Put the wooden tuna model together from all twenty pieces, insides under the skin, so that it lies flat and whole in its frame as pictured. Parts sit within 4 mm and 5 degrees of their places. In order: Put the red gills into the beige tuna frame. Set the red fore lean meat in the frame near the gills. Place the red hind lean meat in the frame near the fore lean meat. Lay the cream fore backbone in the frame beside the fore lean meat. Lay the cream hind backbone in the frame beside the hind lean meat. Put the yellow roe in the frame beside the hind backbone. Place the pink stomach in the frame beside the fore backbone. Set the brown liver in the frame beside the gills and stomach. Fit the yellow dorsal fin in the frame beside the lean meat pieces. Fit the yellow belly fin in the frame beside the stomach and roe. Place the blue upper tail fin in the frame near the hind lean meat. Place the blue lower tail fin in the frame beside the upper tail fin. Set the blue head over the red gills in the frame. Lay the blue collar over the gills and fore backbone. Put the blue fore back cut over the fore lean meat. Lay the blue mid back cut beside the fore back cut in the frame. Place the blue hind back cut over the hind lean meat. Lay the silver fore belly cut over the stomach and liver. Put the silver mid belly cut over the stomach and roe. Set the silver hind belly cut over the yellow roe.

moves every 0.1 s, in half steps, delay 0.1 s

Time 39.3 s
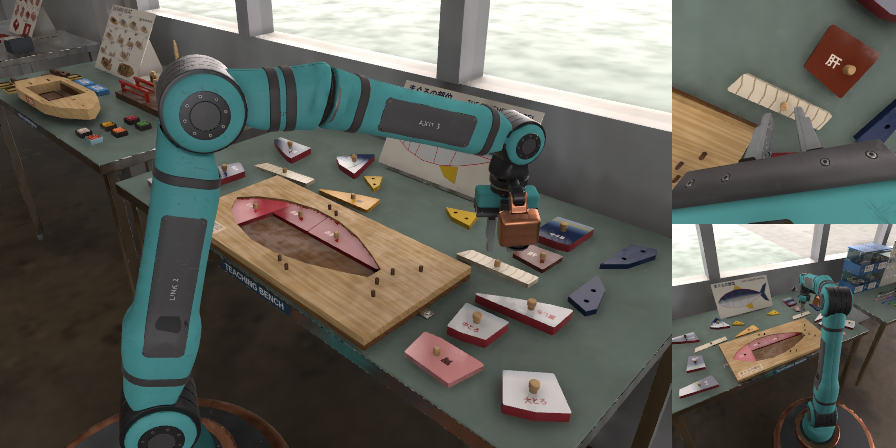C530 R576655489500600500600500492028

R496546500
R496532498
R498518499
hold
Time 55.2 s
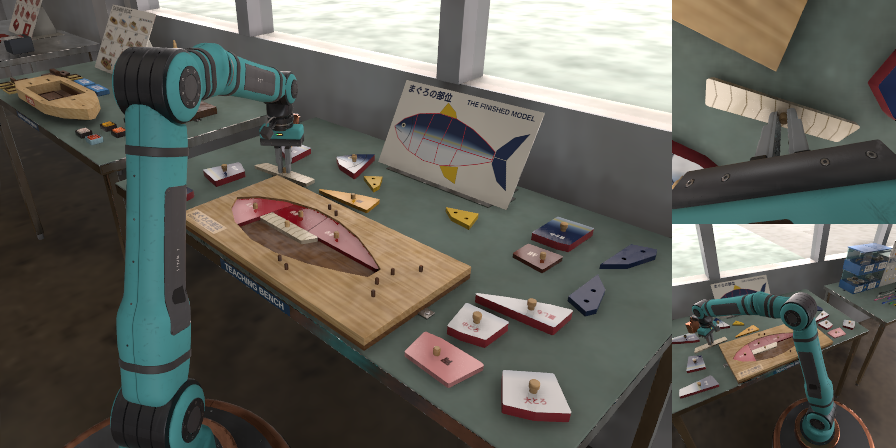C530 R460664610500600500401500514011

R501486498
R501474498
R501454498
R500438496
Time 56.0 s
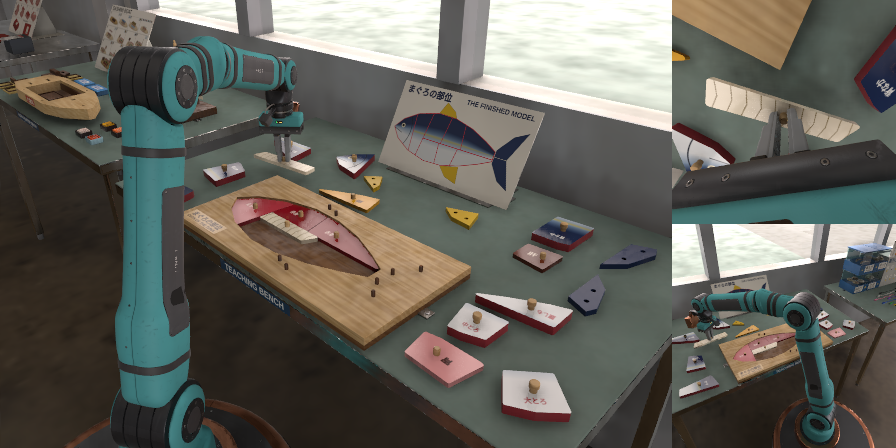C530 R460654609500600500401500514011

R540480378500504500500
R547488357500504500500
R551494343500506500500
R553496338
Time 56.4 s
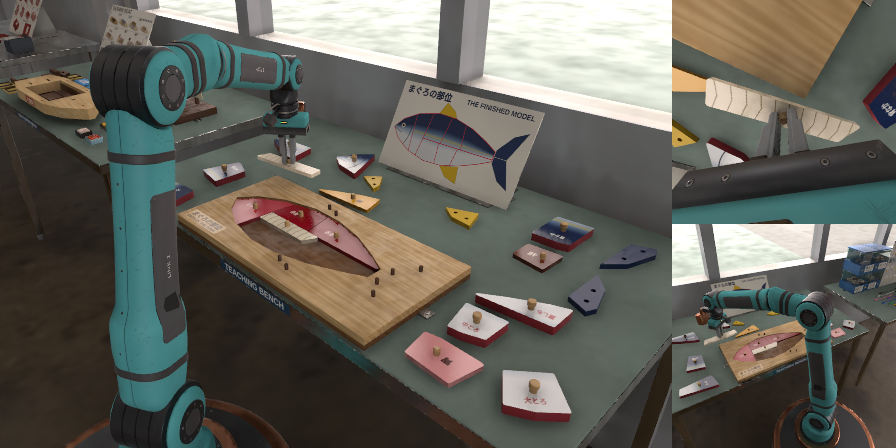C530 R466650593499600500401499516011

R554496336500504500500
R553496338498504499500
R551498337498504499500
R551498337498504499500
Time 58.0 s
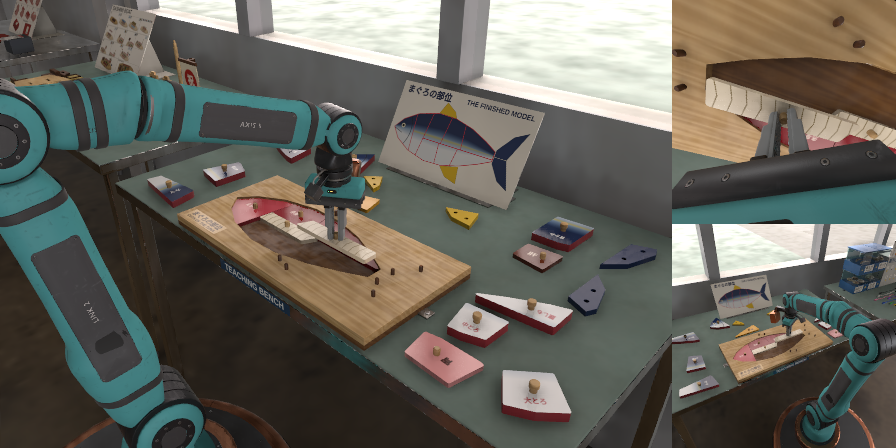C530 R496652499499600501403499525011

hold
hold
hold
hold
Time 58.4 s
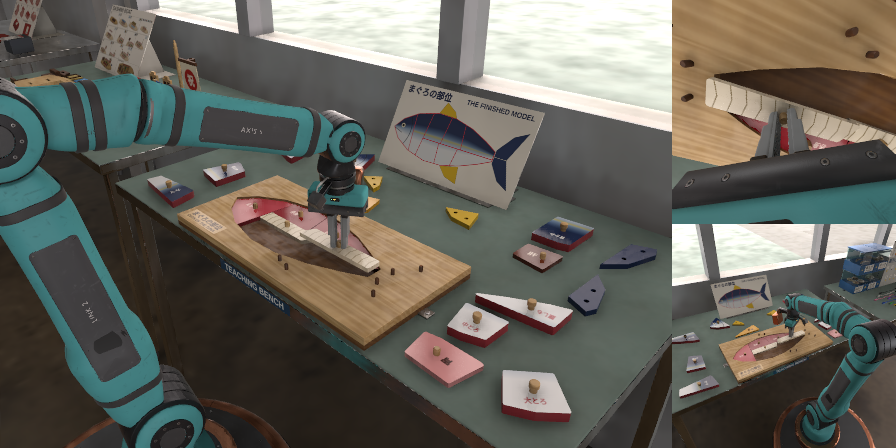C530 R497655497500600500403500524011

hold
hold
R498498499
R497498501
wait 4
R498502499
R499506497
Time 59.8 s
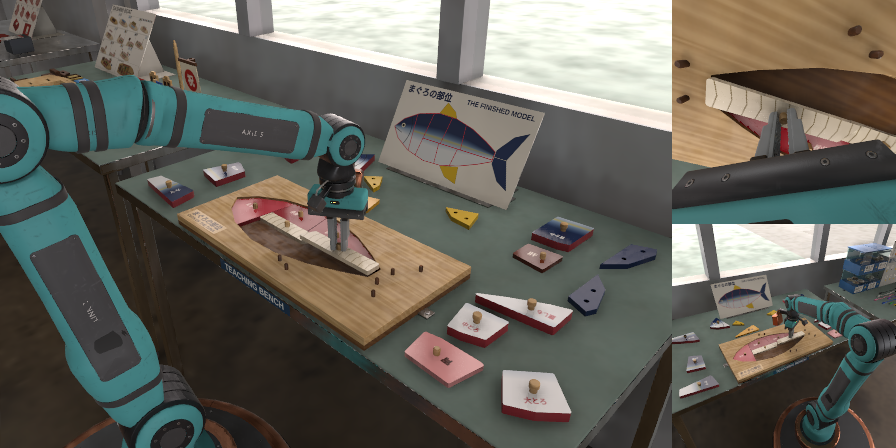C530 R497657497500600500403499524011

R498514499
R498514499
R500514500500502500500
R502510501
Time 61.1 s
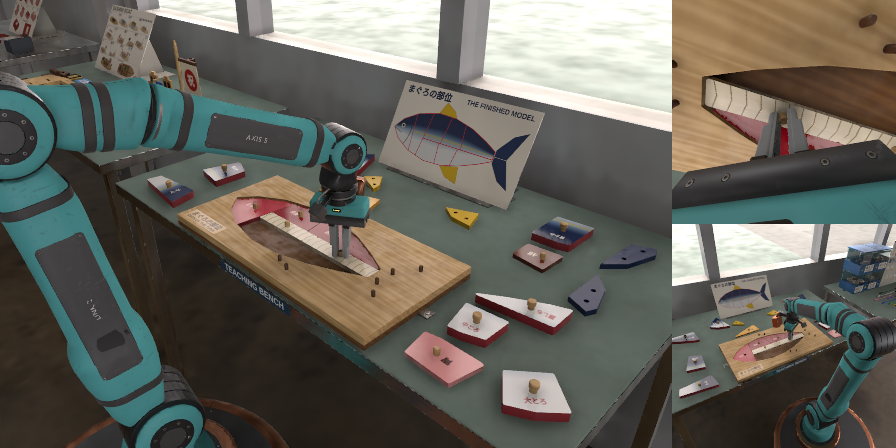C530 R498661497500600500404500526011

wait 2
R498496499
R498482499
R499466502
R502454512
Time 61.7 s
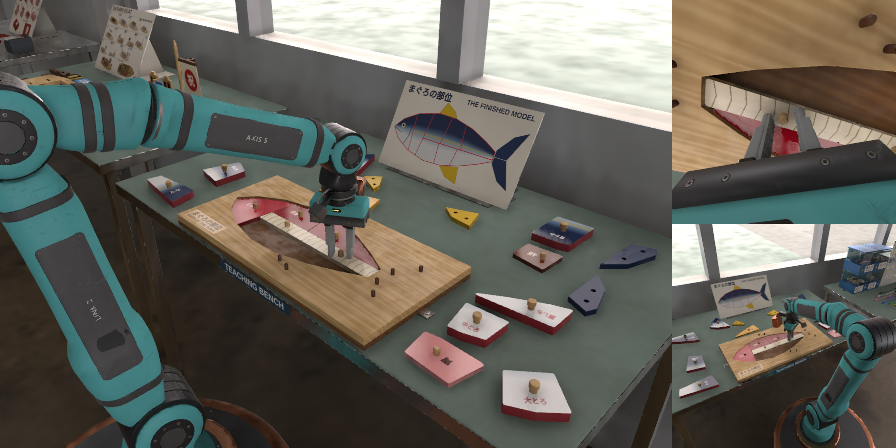C530 R498660498499600500404500526028

R503452529500498500500
R507460564500492500500
R510472598500488500500
R514482633500484500500
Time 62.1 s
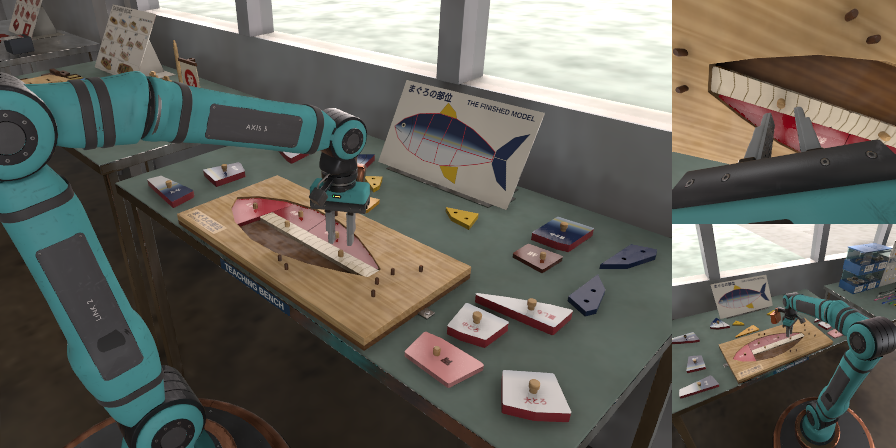C530 R498654501500600500403500525028

R517490658500480500500
R519494672502478501500
R519498678502478501500
R520500681502478501500
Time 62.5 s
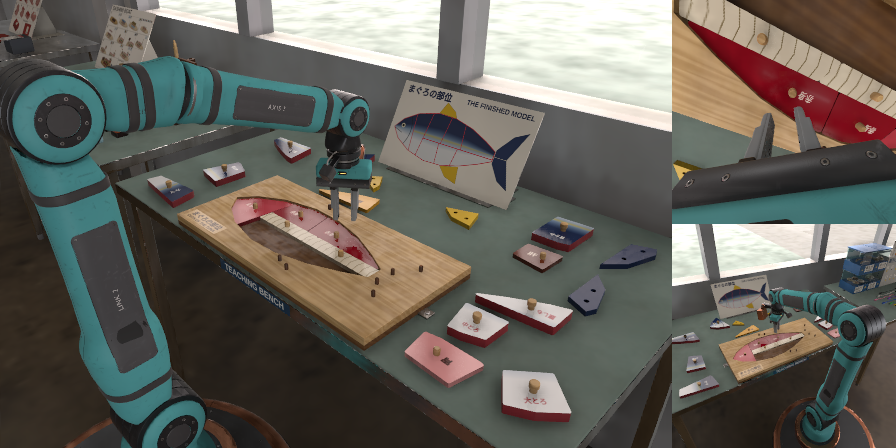C530 R501651524500600499401500516028

R519500678503478499500
R516502668503480499500
R514502650503482499500
R511504616502486501500
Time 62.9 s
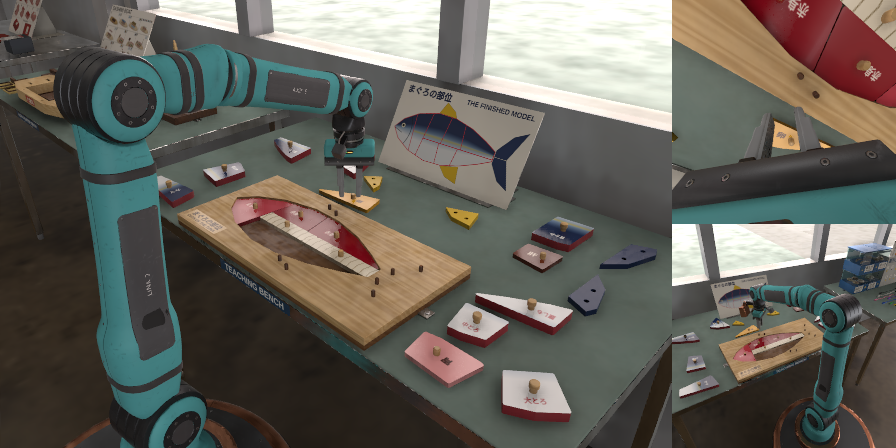C530 R504652551500600499400500504028

R509504580502490501500
R504502545
hold
hold
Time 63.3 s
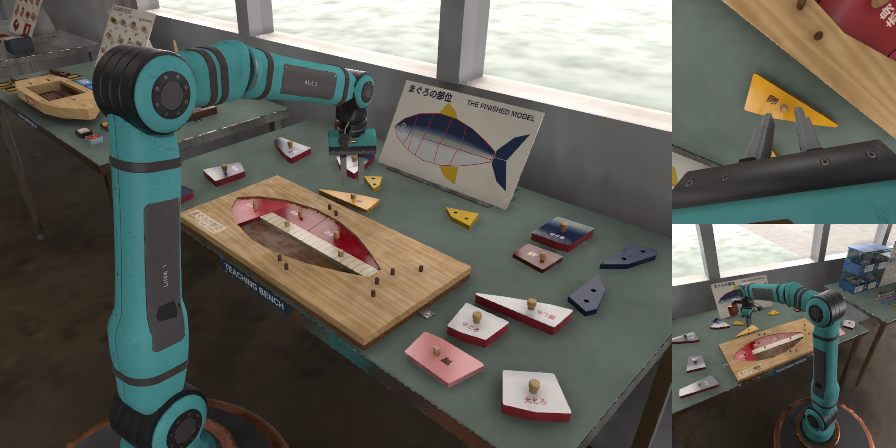C530 R506653567499600500400499498028

hold
hold
R500514500
R501532498
R501548498
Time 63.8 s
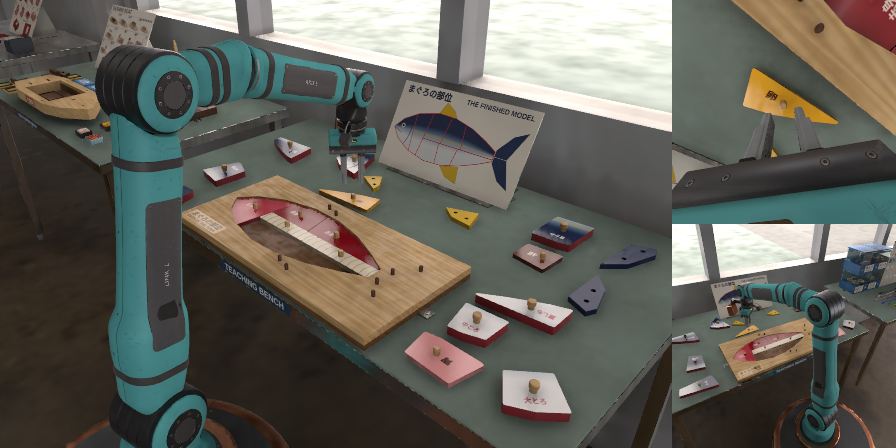C530 R506653568499600500400499497028

R499554497
R498546499
R498532499
R498518499
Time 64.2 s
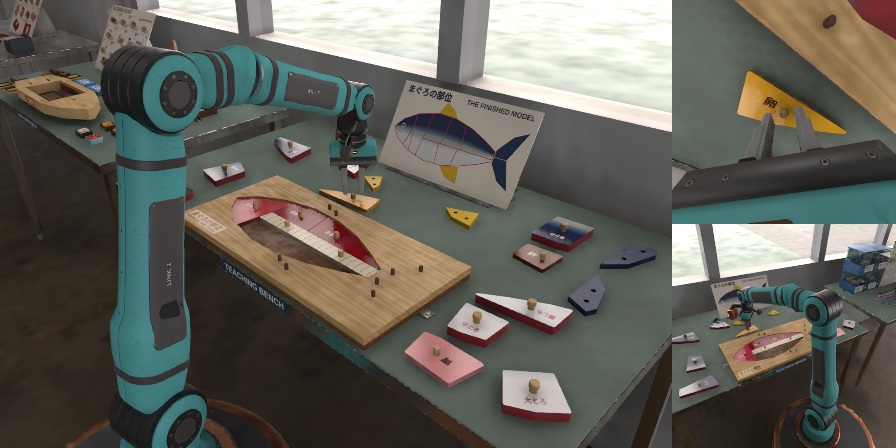C530 R506661568499600500400499497028

hold
hold
R499498497500500500472
hold
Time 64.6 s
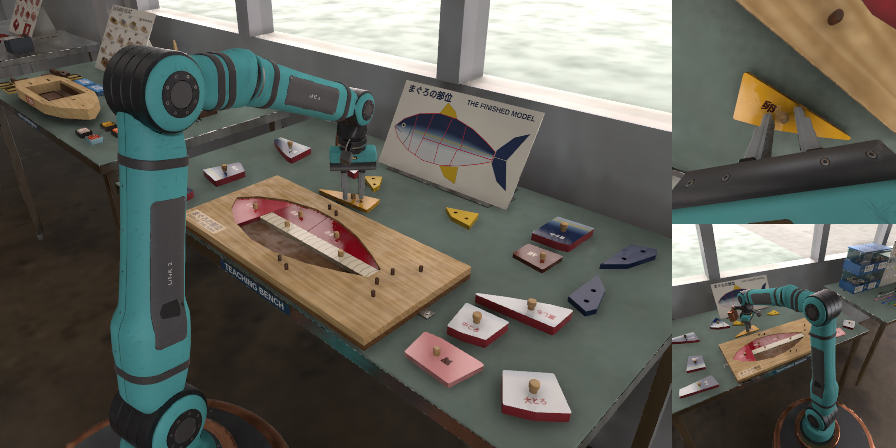C530 R506664568499600500400499497028

hold
hold
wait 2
R500486500
R500474500
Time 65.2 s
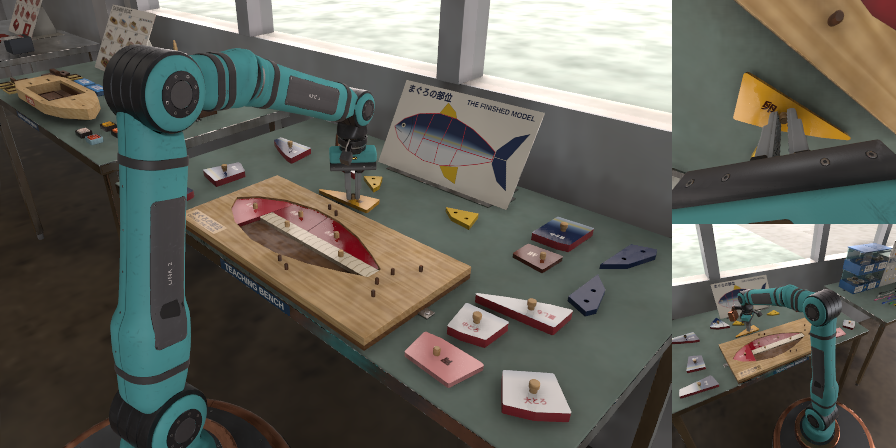C530 R506664568499600500400499497011

R500454500
R499440497
R495436491500508500500
R493444482500520500500
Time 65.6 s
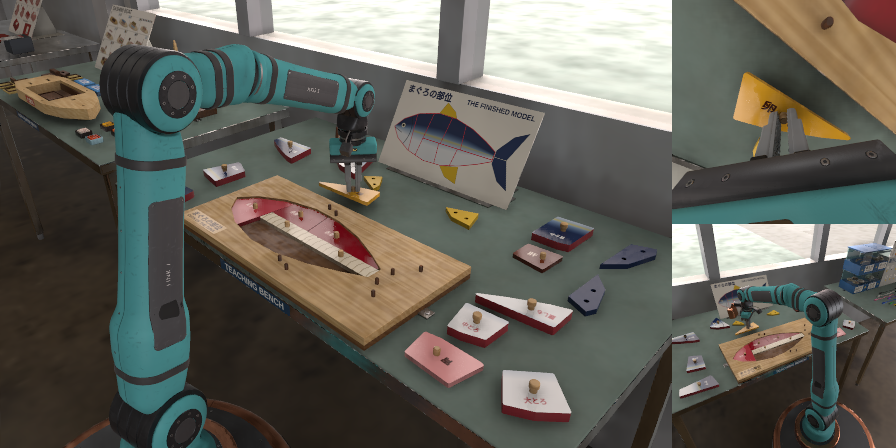C530 R506657568499600500400499497011

R489458465500542500500
R486470446500564500500
R482480427500588500500
R478486414498602499500
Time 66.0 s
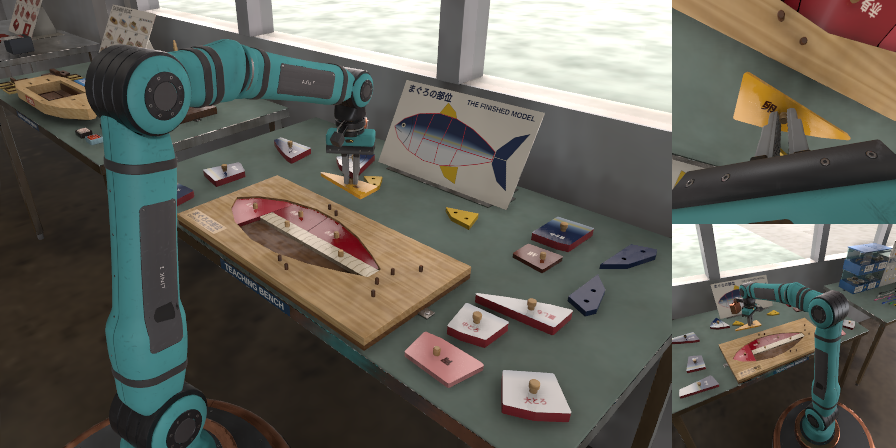C530 R504651562499600500402499520011

R474494408498612499500
R473496406498614499500
R472498403500616500500
R472498403500616500500
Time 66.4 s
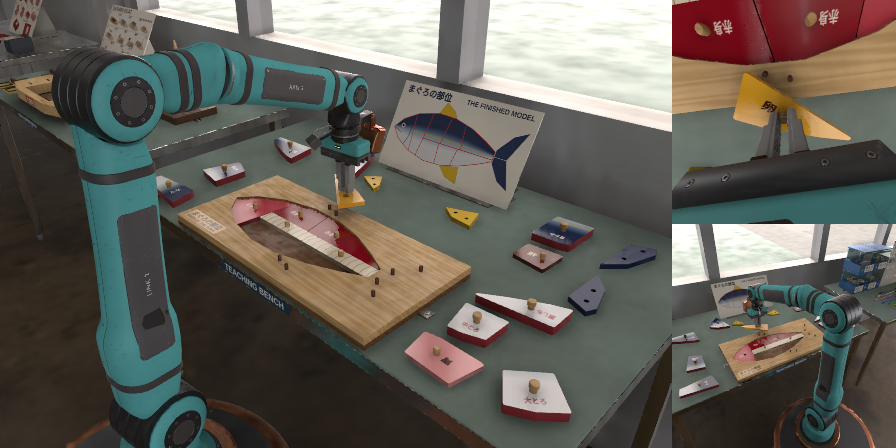C530 R501650548500600500430500572011

R474498404498618499500
R474498404498618499500
R474496404498618499500
R472498403498616499500
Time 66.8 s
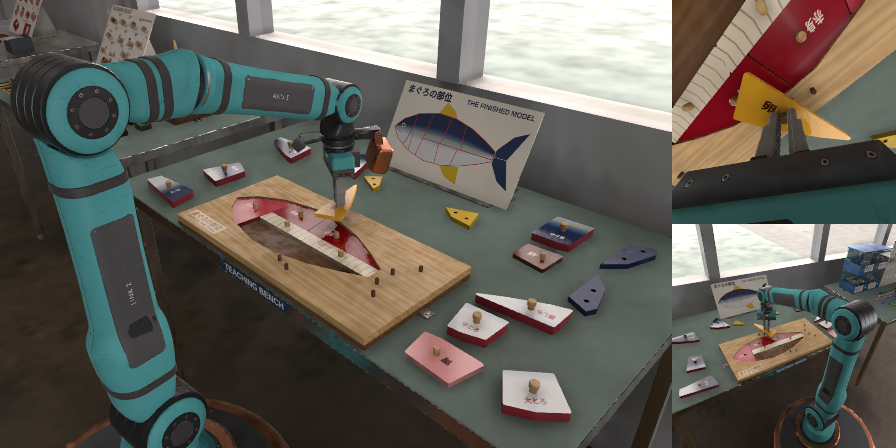C530 R496650532500600500495500600011

R474498404500616500500
R473498406500616500500
R474498404500618500500
R472498403498618499500
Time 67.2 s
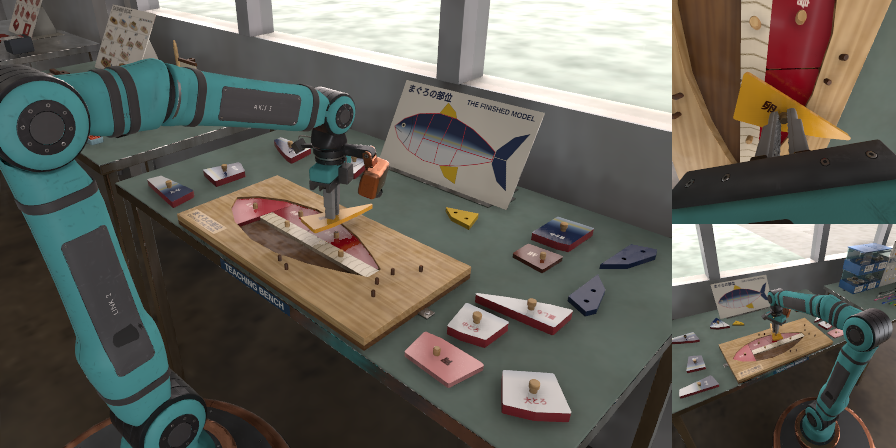C530 R493650519500600501548499588011

R474496404498618499500
R473498406498616499500
R475504411499608502500
R478512421499596502500
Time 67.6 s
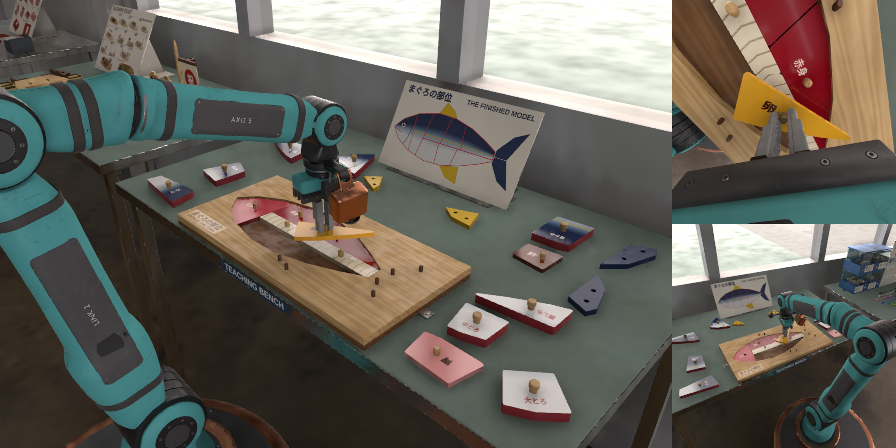C530 R489650504501600500591499542011

R483518438499574502500
R488518458498552499500
R493518475498530499500
R497514488
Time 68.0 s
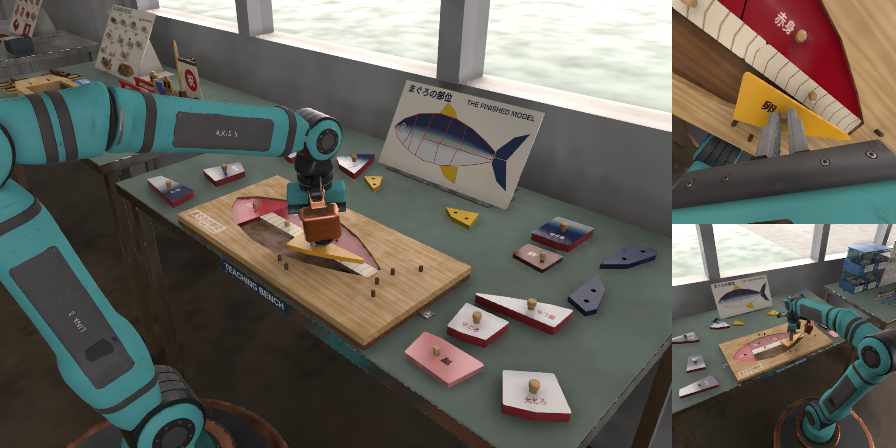C530 R487653495500600500600500503011

R498510495500506500500
hold
hold
hold
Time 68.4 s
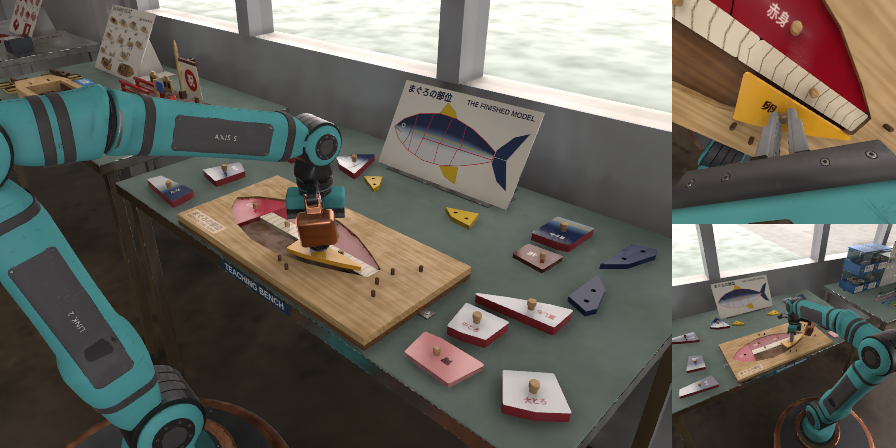C530 R486655494500600500600500498011

hold
R499500497
R499504497
R499508497
R498510499
R498512499
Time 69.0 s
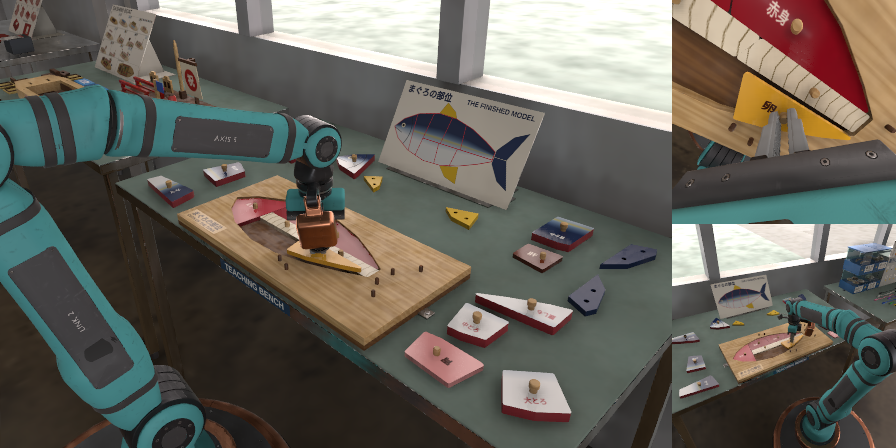C530 R486656493500600500600500499011

R498512499
R498514499
R500514500
R501514498
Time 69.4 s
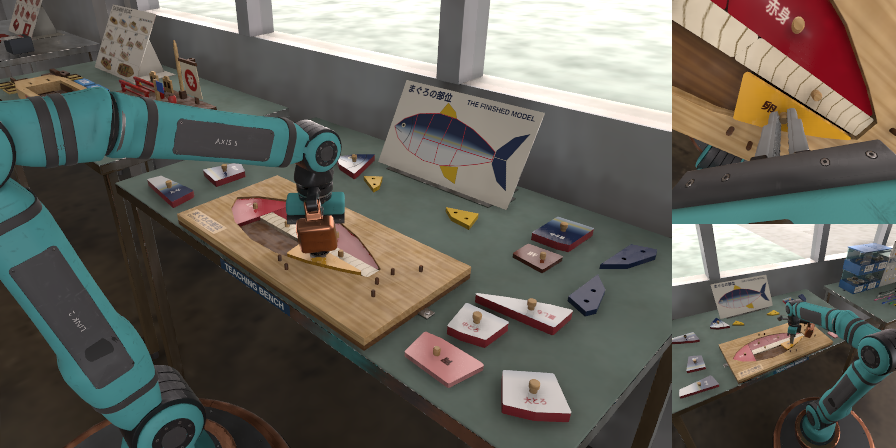C530 R486658494500600500600500499011

R502512494
R503510493
R502508494
hold
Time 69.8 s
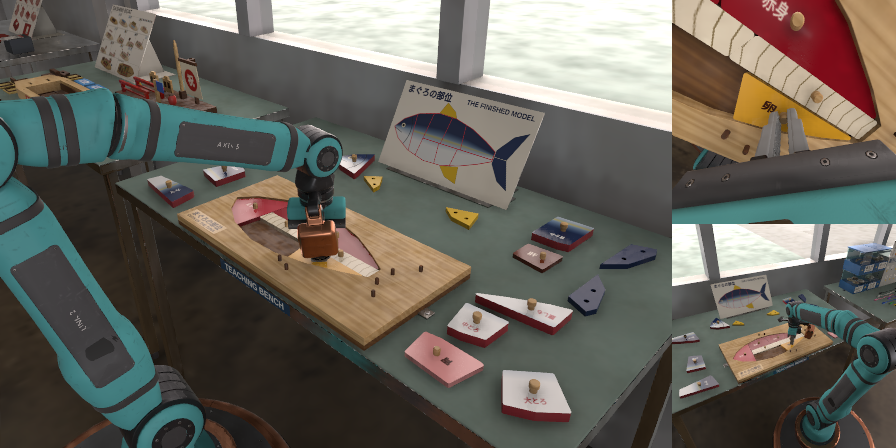C530 R487660493500600500600500499011

hold
hold
R498500499500500500517
hold
hold
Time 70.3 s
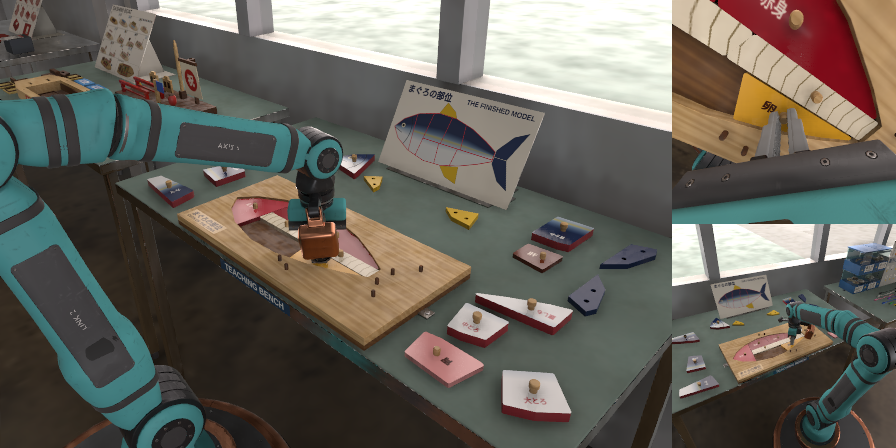C530 R487661493500600500600500499013

hold
R499494497
R499480497
R502466496
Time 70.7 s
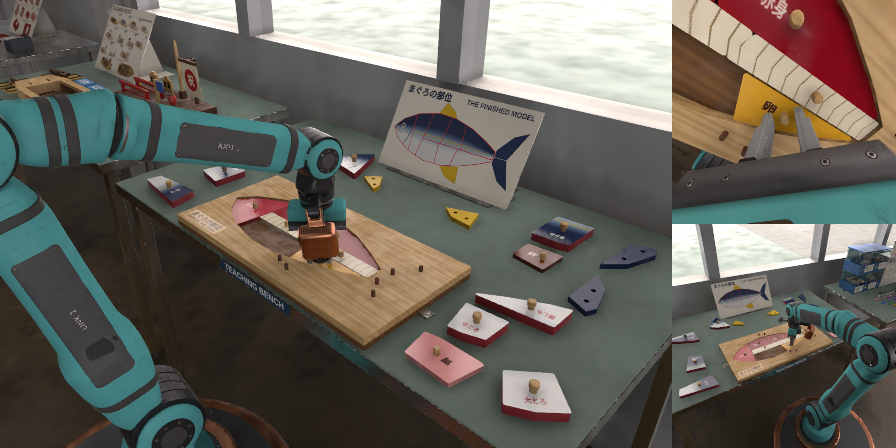C530 R487660493500600500600500499028

R507456488
R517454475500498500500
R536462448500496500500
R558470421500492500500
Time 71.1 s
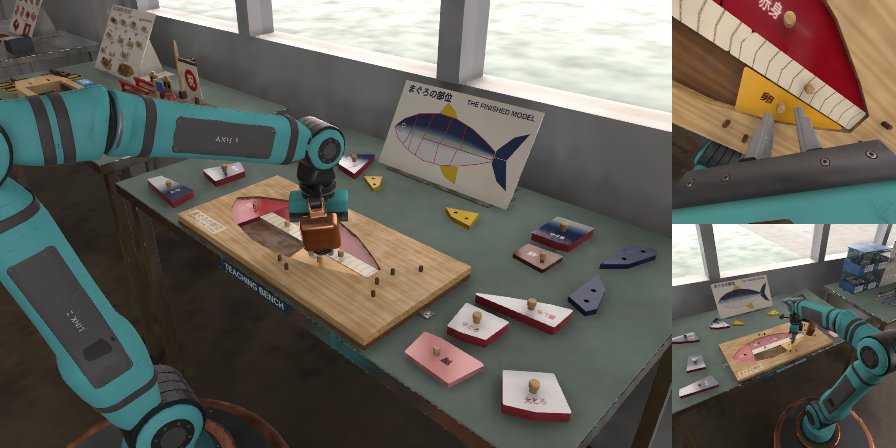C530 R488654491500600500600500499028

R577482394500490500500
R592488374500490500500
R599494362501490498500
R604498355499488497500
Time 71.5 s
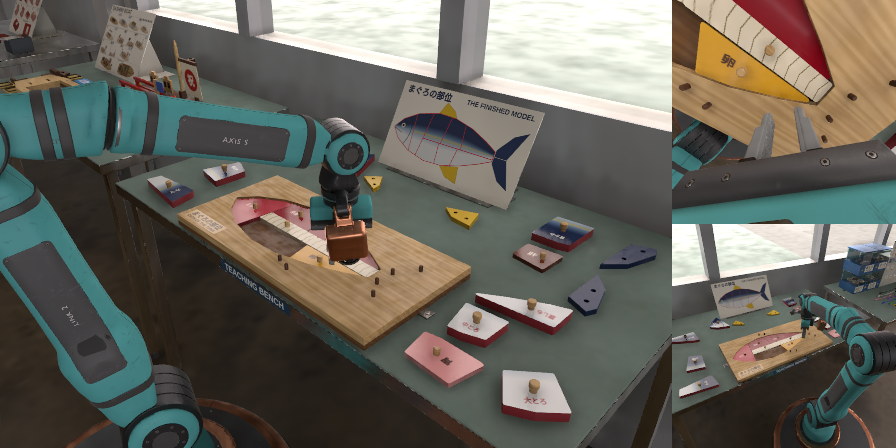C530 R500651475499600501600501504028

R605500354498488499500
R605498354496488498500
R605500354498488499500
R602500355498488499500
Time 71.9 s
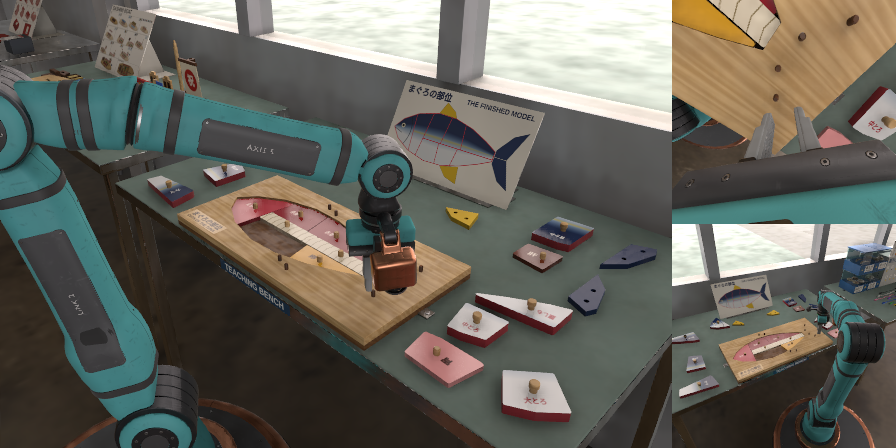C530 R517651453500600501599500510028

R596502363498490499500
R588504377496490498500
R567504405
R546504433498494499500
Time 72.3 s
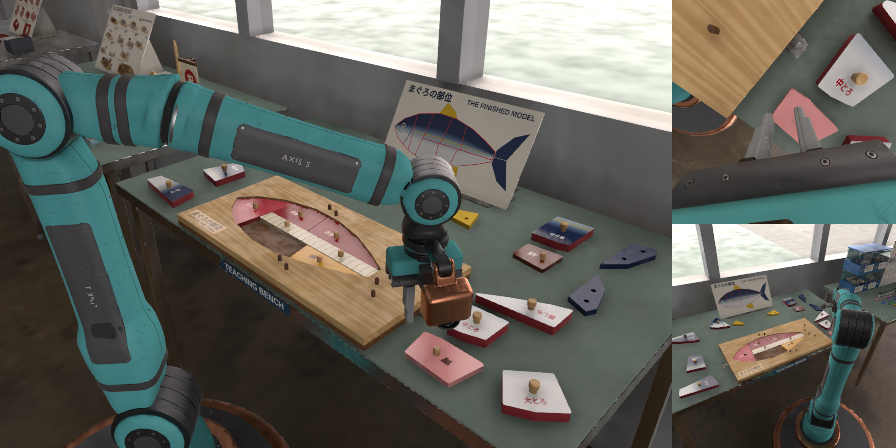C530 R532652433499600501599500516028

R526502461
hold
hold
hold
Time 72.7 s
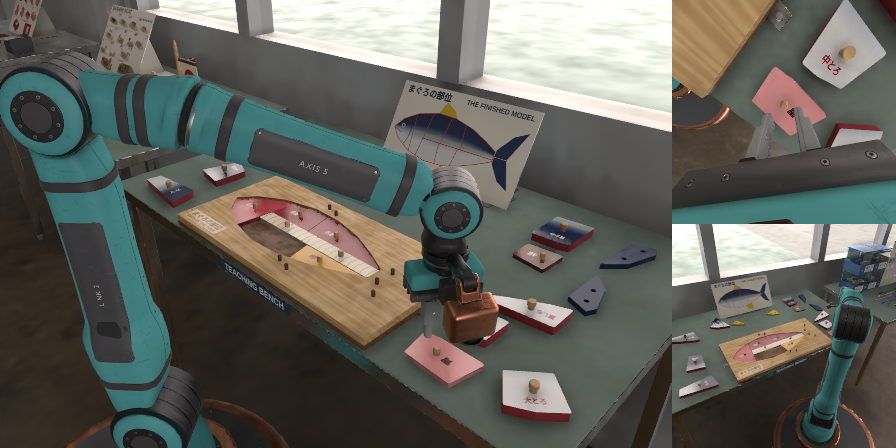C530 R536653426499600500598501518028

hold
R498514499
R497532501499500497500
R497548501
R497554501
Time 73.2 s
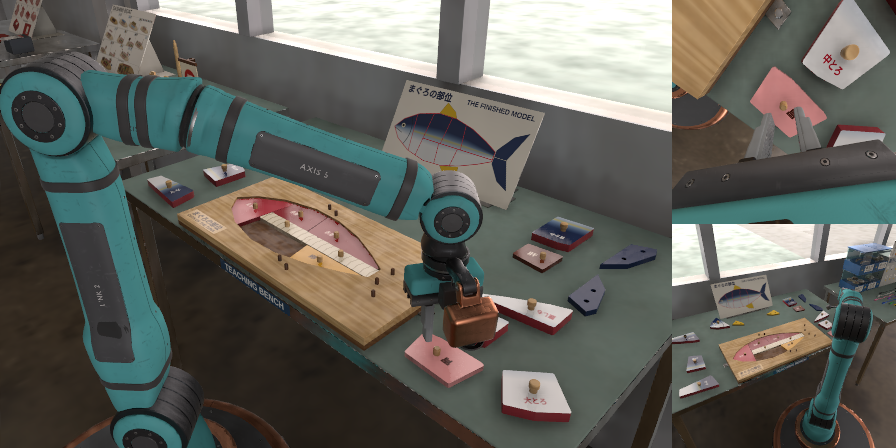C530 R536656426500600500598500518028

R498546499
R498534499
R498518499
hold
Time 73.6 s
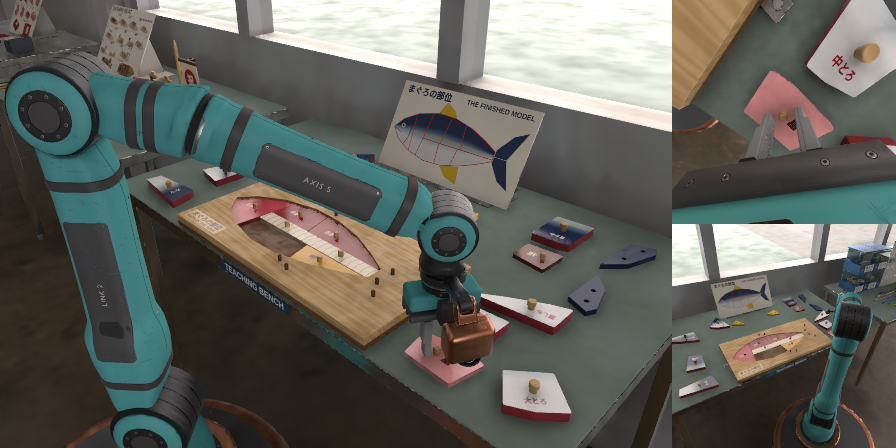C530 R536663426500600500598500518028

hold
R496498500500500500472
hold
hold
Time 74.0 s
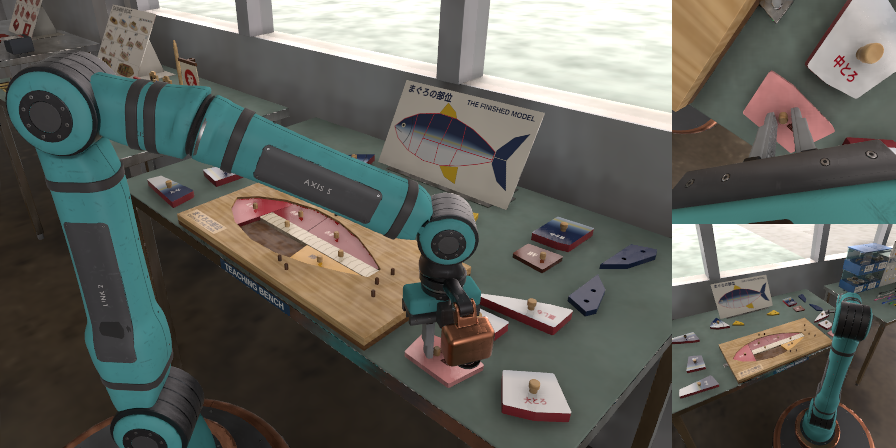C530 R536663426500600500598500518012

R498498499
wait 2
R498486499
R498474499
R498454499
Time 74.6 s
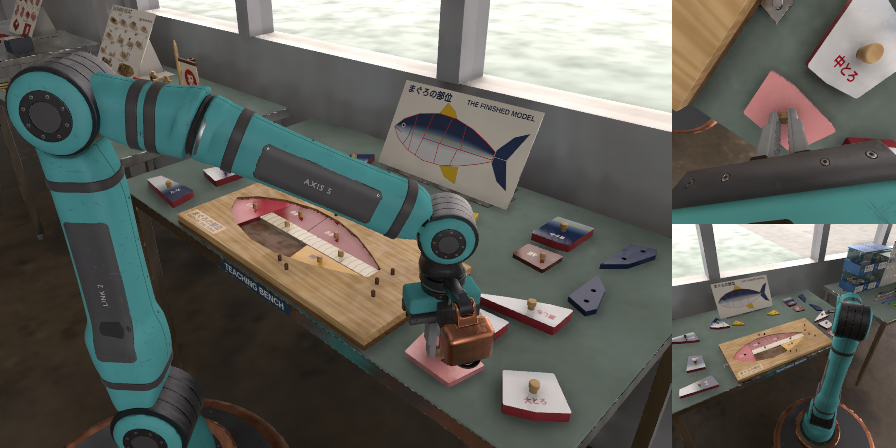C530 R536663426500600500598500518011

R497440501
R492436508500492500500
R481442518500480500500
R464456539500456500500
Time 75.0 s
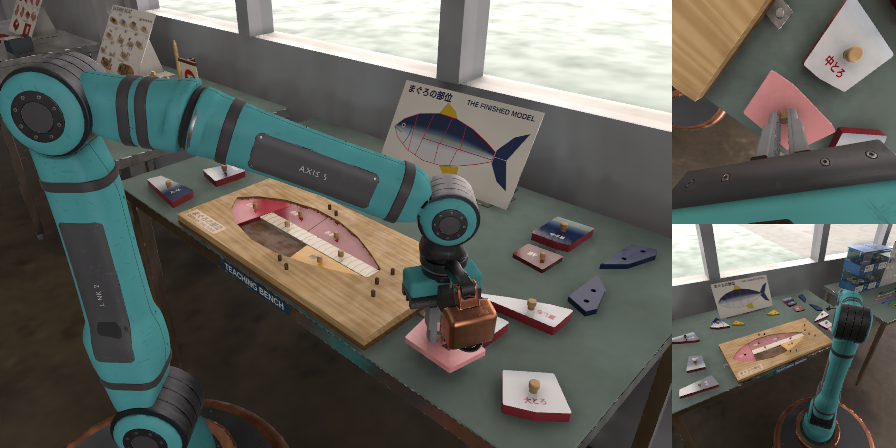C530 R536655427500600500598500520011

R449468558500434500500
R431480579500412500500
R420488594502398501500
R412494602502388501500
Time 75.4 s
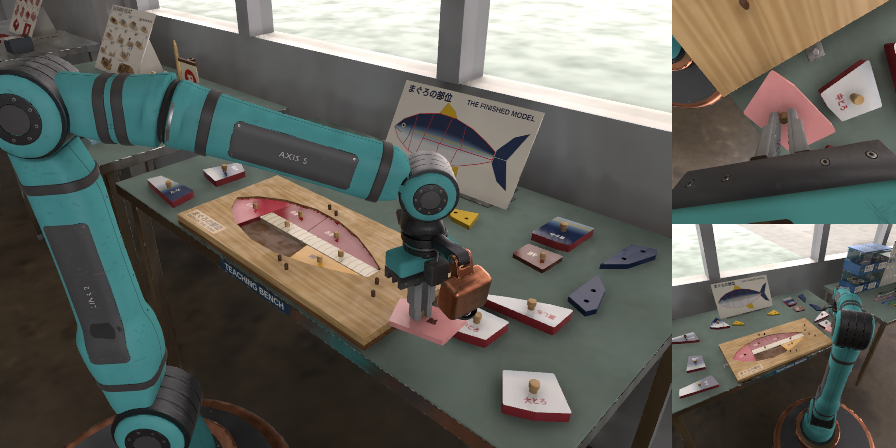C530 R528650436500600499585500553011

R408496606502384501500
R408498606502382501500
R407498608502382501500
R408498606502382501500
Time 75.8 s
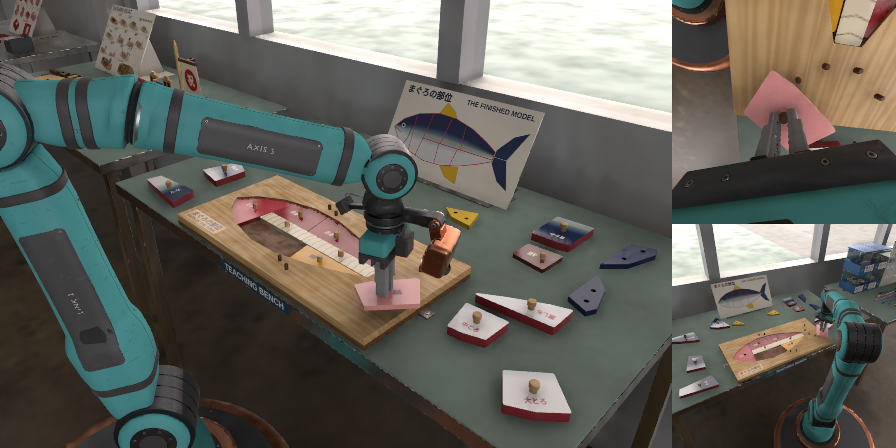C530 R513650455500600499531501595011

R408498606502382501500
R408498606502382501500
R408498606502382501500
R407498608502382501500
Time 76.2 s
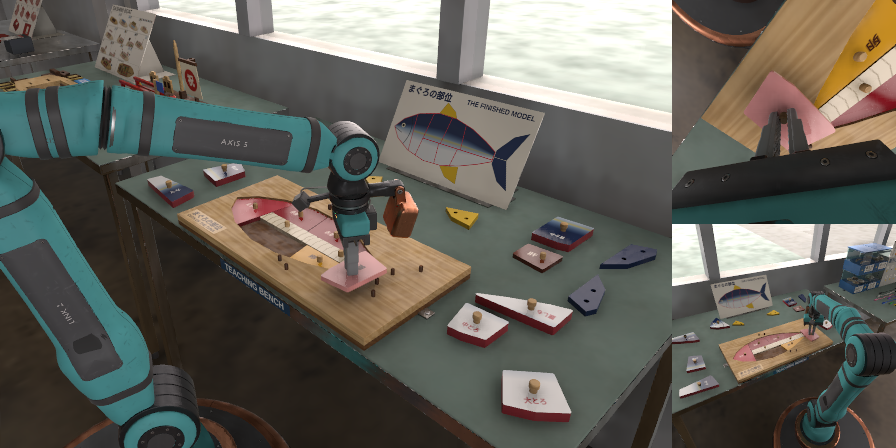C530 R501650469501600499475501597011

R408498606502382501500
R408498606501382503500
R408498606501382503500
R408498606501382503500
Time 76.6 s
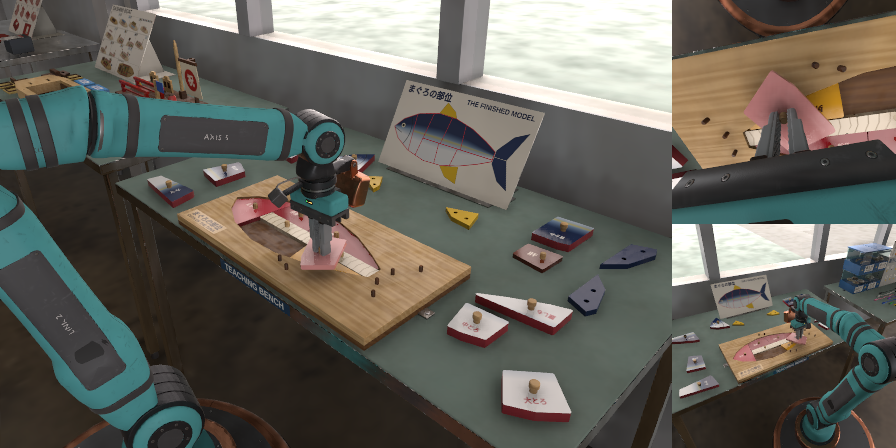C530 R487650486501600499422501563011

R408500606503384503500
R416506599503392503500
R424512589503402503500
R442518569501424503500
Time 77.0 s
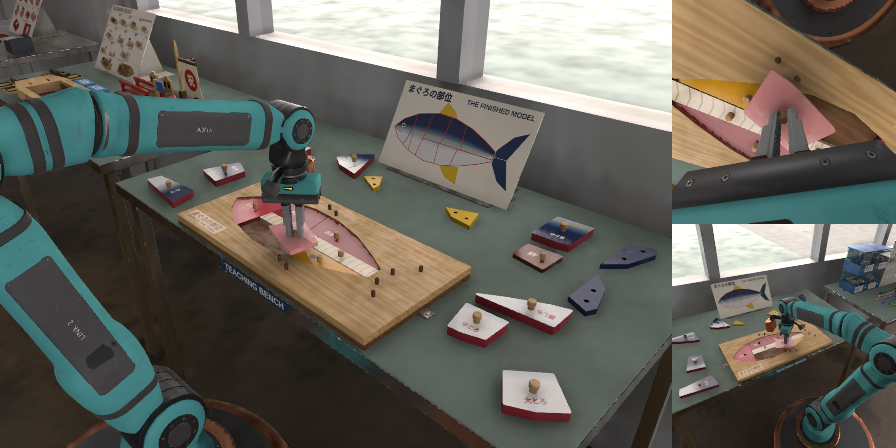C530 R473650502500600499400500506011

R457520549502446501500
R475518526502470501500
R488516512
R496510505
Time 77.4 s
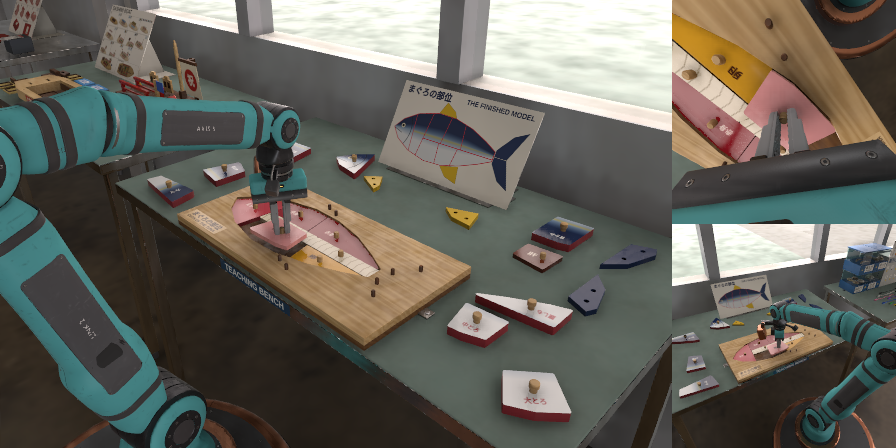C530 R467653510500600500403500477011

hold
R498500499
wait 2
R498500499
R500506500500502500500
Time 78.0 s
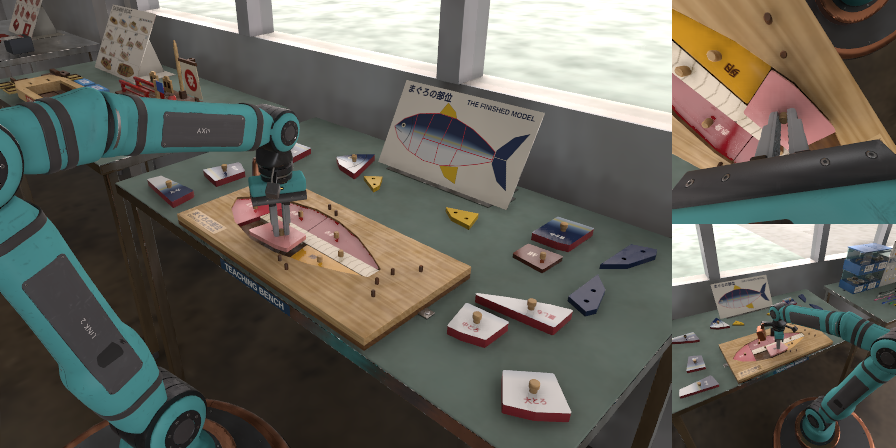C530 R466654510500600500403500476011

R500510500
R500512500
R498514499
R499514497
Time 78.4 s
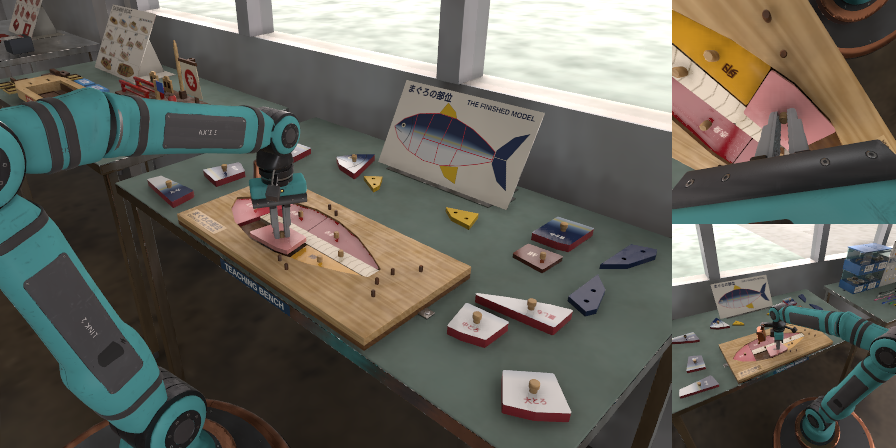C530 R466656510500600500403500477011

R499514497
R499514497
R499512497
R499512497
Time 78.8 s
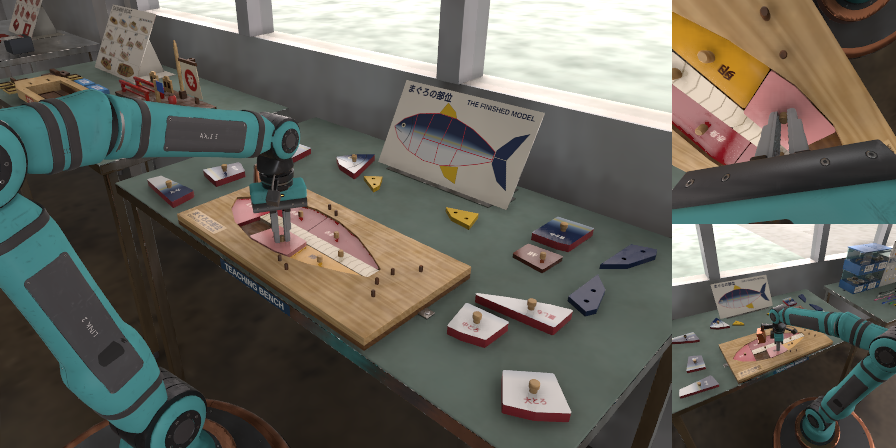C530 R466659510500600500403500477011

R499510497
hold
R501504498
hold
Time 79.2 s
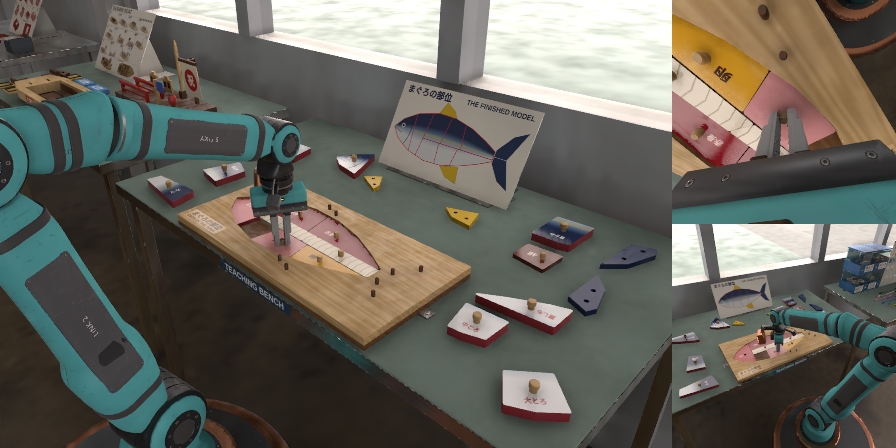C530 R466660510500600500403500477011

hold
hold
R498500499500500500517
hold
hold
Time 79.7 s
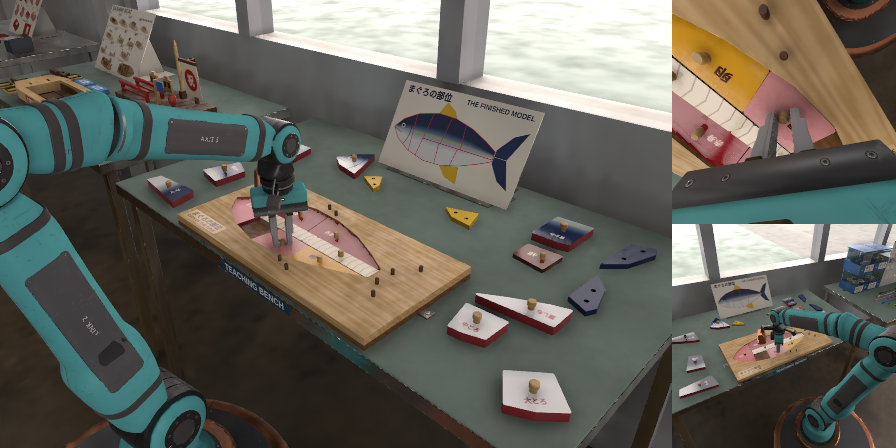C530 R467661510500600500403500477027

hold
R499490497
R499474497
R508460497500502500500
R519452497500506500500
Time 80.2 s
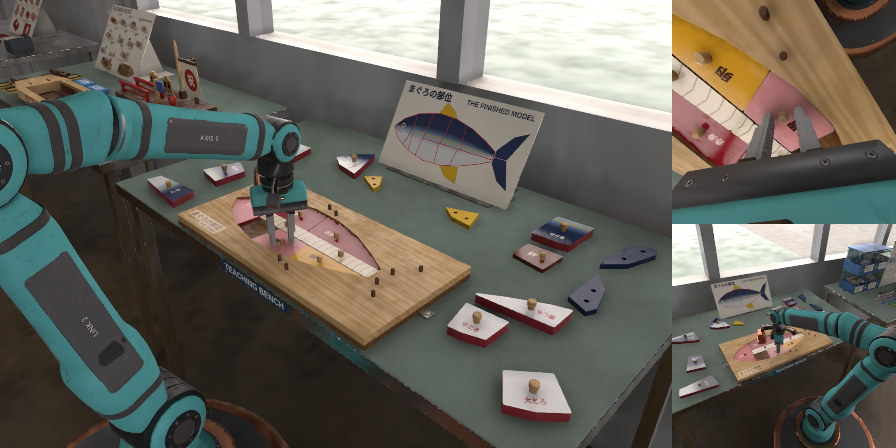C530 R466659510500600500403500477028

R544456493500516500500
R578466490500528500500
R613476486500540500500
R641486482498550499500
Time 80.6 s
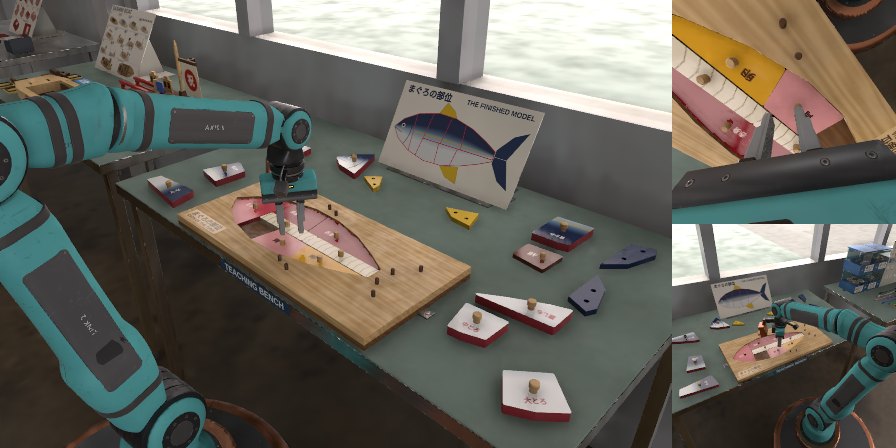C530 R474653509499600500401499486028

R658492481498556499500
R668496479498558499500
R671498478499560497500
R673500477499560497500
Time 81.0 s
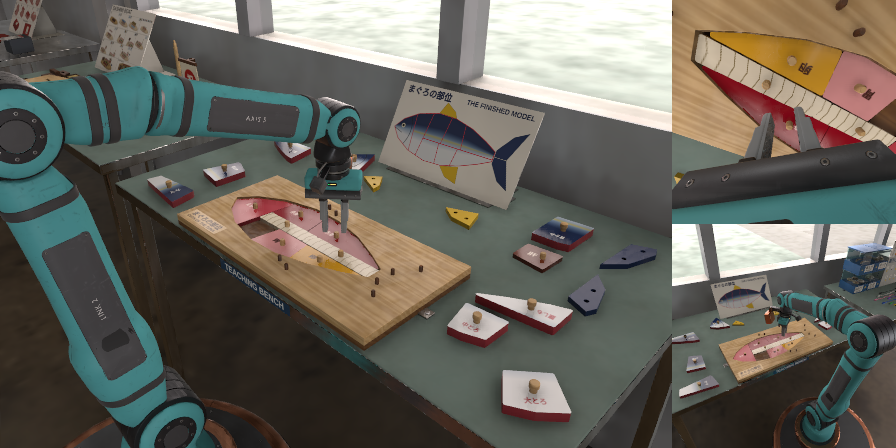C530 R498651507499600500401499515028

R673500477499560497500
R675500478499560497500
R675498478499560497500
R673498479499560497500
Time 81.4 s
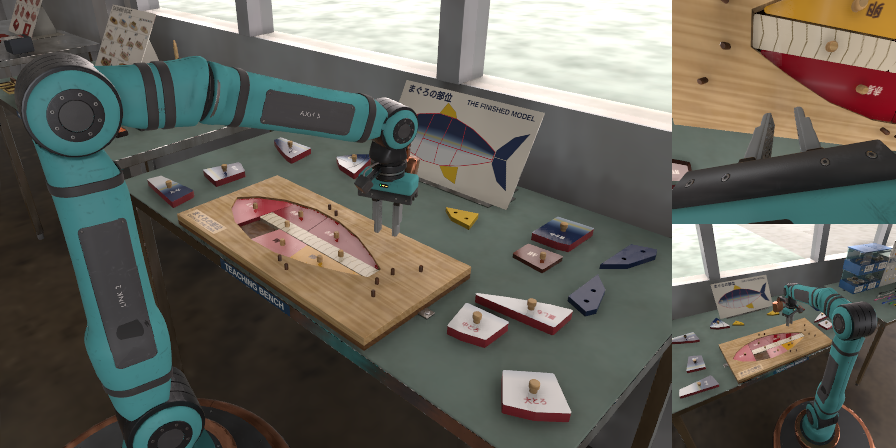C530 R525651504499600500411499546028

R673498479501560498500
R673500479501560498500
R673500479499562497500
R673500479498562499500
